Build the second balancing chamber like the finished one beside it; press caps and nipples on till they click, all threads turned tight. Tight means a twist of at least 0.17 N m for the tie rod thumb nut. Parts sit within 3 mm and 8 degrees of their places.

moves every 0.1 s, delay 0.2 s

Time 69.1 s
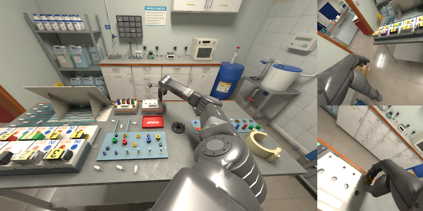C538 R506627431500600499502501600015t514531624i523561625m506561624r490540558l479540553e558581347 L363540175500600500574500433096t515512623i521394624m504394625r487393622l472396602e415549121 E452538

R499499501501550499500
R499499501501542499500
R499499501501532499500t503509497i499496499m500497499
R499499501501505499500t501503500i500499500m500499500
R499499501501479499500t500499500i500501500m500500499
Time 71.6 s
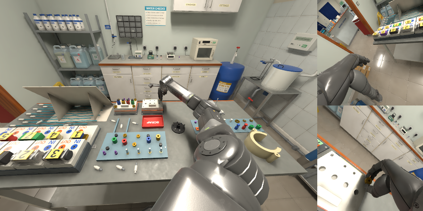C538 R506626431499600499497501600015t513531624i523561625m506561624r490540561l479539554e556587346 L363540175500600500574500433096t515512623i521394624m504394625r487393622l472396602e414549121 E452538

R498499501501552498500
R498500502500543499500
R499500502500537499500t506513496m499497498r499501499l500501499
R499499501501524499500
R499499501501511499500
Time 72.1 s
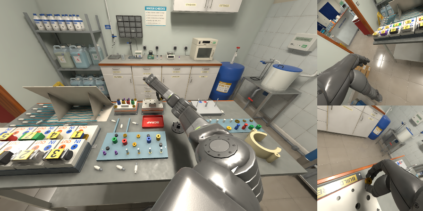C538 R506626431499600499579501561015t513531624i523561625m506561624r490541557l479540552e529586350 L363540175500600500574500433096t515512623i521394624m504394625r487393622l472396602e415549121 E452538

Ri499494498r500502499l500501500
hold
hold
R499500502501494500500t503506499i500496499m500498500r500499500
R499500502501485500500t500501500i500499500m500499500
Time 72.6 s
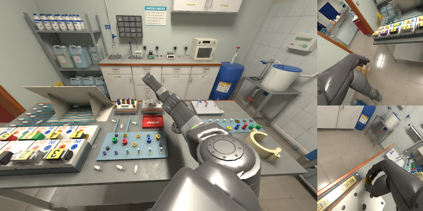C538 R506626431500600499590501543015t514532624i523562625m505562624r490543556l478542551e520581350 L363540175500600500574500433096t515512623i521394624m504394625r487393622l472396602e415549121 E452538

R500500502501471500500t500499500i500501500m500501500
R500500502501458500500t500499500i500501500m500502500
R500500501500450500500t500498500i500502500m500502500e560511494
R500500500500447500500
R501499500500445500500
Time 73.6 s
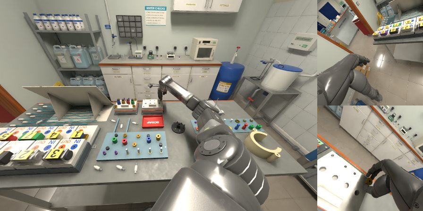C538 R506626431500600499479501598021t514528624i523565625m505563624r490542556l478542551e558587345 L363539175500600500574500433096t515512623i521394624m504394625r487393622l472396602e414549121 E452538

R501500502499459500500t501510498i500496499m501498500r500499506l501499505
R500500502500482501500t501514496i499495498m500496498r500501498l500501498
R498500501500515501500r500500497l501500497
R499500500500537500500t499515496i499495499m500496499r500500497l501500498e511513492
R499500500500546499500t500514496r500500497l501501498e498524491
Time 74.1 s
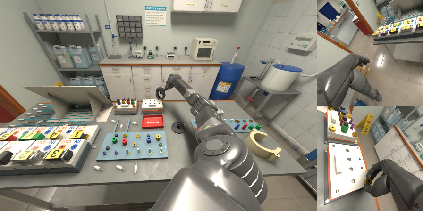C538 R506627431500600499424500565016t517530624i523561625m506561624r490540564l479540558e556584347 L363540175500600500574500433096t515512623i521394624m504394625r487393622l472396602e415549121 E452538

R499500501501551499500l500500498
R499500502501555499500t503513496m500495498r500500497l500500498
R499500502501558500500r500501497l500500498
R499500502501560500500
R499500502500559499500
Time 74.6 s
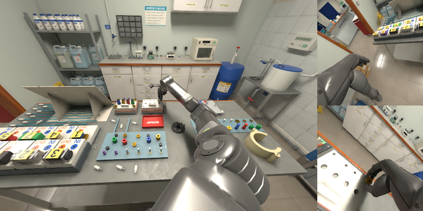C538 R506626431500600499493501600015t514532624i523561625m506562625r490540559l479540554e554591344 L363539175500600500574500433096t515512623i521394624m504394625r487393622l472396602e414549121 E452538

R499499502500553499500r500501498l500501499
R499499502500544499500
R499499501501539499500t503512497
R500499501501518498500t502505499i500498499m500498499r500500501
R500499501501488498500t500499500i500501500m500499500l500499501
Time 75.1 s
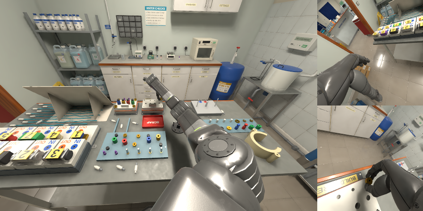C538 R506627431499600499577502564015t514532624i523561625m506562624r490542556l478541552e529589348 L363540175500600500574500433096t515512623i521394624m504394625r487393622l472396602e415549121 E452538

R500499501501469499500t500498500m500501500
R500499501501458500500t500498500i500502500
R500500501500449501500t500498500i500502500m500502500
R501500500500445500500
R501499500500443500500e550496493
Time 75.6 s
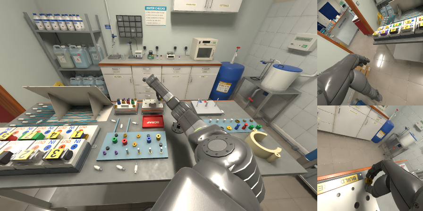C538 R506626431500600500562500579019t514529624i523562625m506564625r490542557l478540552e535592347 L363540175500600500574500433096t515512623i521394624m504394625r487393622l472396602e415549121 E452538

R501498500500445500500
R500498501501449501500t501500500i500501500r500499502l501500502
R500500501500451501500t501504500i500497500m500497500r500498509l501499507e514486502
R501500501500453501500i500499500m500499500r500499508
R502499502500456501500t501509498i500497499m500498499r499500504l500500503
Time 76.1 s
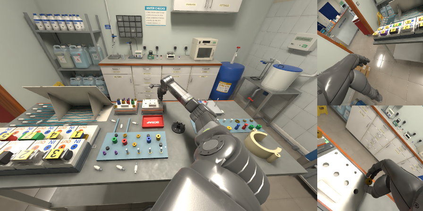C538 R506626431501600500469501595021t514528624i523564625m506565625r490542558l478540553e556591344 L363539175500600500574500433096t515512623i521394624m504394625r487393622l472396602e414549121 E452538

R499500502500479501500t501513496i499496498m500496498r500500497l500500498e486498504
R498500501500513500500t501513496r500500497e496514494
R498500500500538499500t500514496i499496499m500496499r500500497l501501497e498528488
R499500501501549500500r500500497l501501498e493527489
R499500502501553500500l501501498
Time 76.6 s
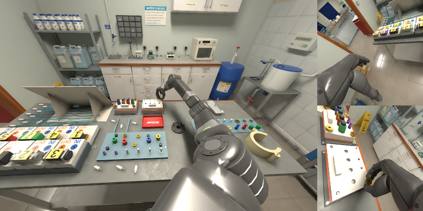C538 R506627431500600499430501572016t516530624i523561624m506561624r490540562l479539557e554589345 L363540175500600500574500433096t515512623i521394624m504394625r487393622l472396602e415549121 E452538

R499500502500556500500r500500497l500500498
R499500502500558499500l500500498
R499500502500559499500r500501497l500500498
R499499502501559499500
R499499501501551499500
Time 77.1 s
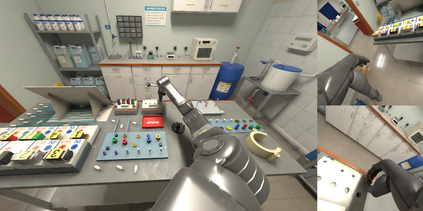C538 R506627431499600499516501599015t514531624i523561624m506562624r490540559l479540553e544598343 L363540175500600500574500433096t515512623i521394624m504394625r487393622l472396602e415549121 E452538

R500499501500544499500t504513496m499495498r499501499l500501499
R500499501500538499500t504511497i500497499m499495498
R500499501501514498500t501504499i500499500m500498499r500501500
R500499501501485499500t499499500i500501500m501500500r501499500l500499501
R501499501501468500500t499498500m501501500
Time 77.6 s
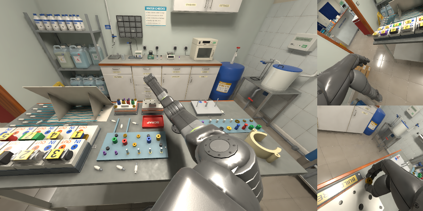C538 R506627431499600499585502552015t514532624i523561624m506562624r490541556l478541552e520588348 L363540175500600500574500433096t515512623i521394624m504394625r487393622l472396602e415549121 E452538

R501499501501458500500t500498500i500502500m501502500
R500500501500450500500t500499500
R500500500500444500500i500501500e553509493
R501499500500442500500i500499500
R502499500501444500500i500499500
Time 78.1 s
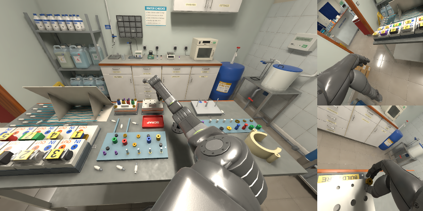C538 R506627431500600499544501590020t514529624i523563625m507565624r491541557l478540552e536598344 L363540175500600500574500433096t515512623i521394624m504394625r487393622l472396602e415549121 E452538

R501499501501446501500
R501499501500449501500t501500500i500498501m499497501r499500509l501499507e515482506
R501499502500452500500
R501499502500460500500i500501501m500499501
R499500500500491501500t501506499i500500499m500500499e490504501
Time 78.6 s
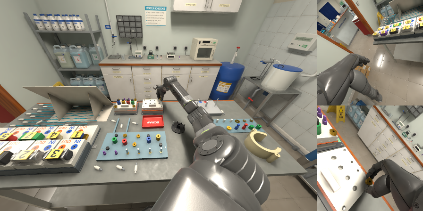C538 R506627431500600500449501586021t514528624i523562625m507565625r491540558l478540554e553594343 L363540175500600500574500433096t515512623i521394624m504394625r487393622l472396602e414549121 E452538

R499500500500527500500t501511497i500498498m500498498r500500498l500501498e492526489
R500501500500547500500t501516496i499495498m500496498r500500497l501500497e487534485
R500500500500555500500
R499499501501557500500t503513497i499495499m500497499r500500497l501500498
R498499502501559499500i499494498r500500497l500500498
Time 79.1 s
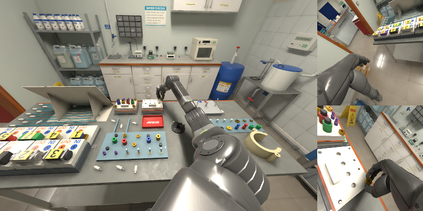C538 R506627431500600499451501587016t513531624i523561624m506561624r490540564l479540558e548598342 L363539175500600500574500433096t515512623i521394624m504394625r487393622l472396602e414549121 E452538

R499500502500559499500m499496498l500500498
R499500502500559499500r500500497l500500498
R499499501500554499500t504512497l500501498
R499498501501547499500
R500499502501541499500t505512497r500501498l500501498e455464509
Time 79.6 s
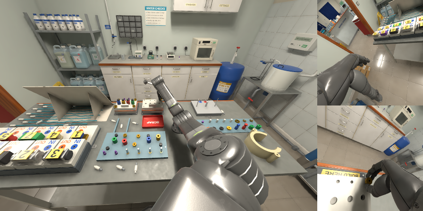C538 R506627431499600499549501587015t513531624i523561624m506561624r490540560l479539554e531600343 L363540175500600500574500433096t515512623i521394624m504394625r487393622l472396602e415549121 E452538

R500499501500530498500
R499499501500516498500
R500499501501505499500r499501499l500501499
hold
hold
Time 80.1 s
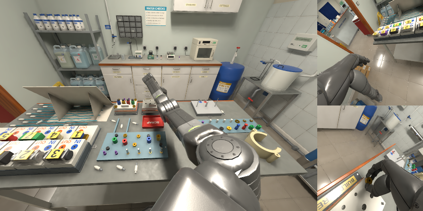C538 R506627431500600499590501543015t514532624i523562625m505562624r490541557l478541552e513585347 L363540175500600500574500433096t515512623i521394624m504394625r487393622l472396602e415549121 E452538

R500499502500494500500t503508498i499495499m500497499r500501500
R500500501500484500500t501503500i500498500m500499500
R500500502501469500500t500499500i500501500m500501500r500499500
R500500502501456500500t500499500r500499500
R501500501501449500500t500498500i500502500m500502500
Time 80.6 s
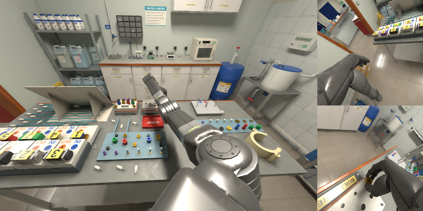C538 R506627431500600499585501552015t514532624i523562625m505562624r490542556l478542551e515590346 L363540175500600500574500433096t515512623i521394624m504394625r487393622l472396602e415549121 E452538

R501500501500447500500
R501500501500446500500i500501500
R501499501500445500500i500499500m500499500
R501499500501446501500t499501499i500499500
R501499501501446501500t501501500i500500501m501500501r500499510l501497509
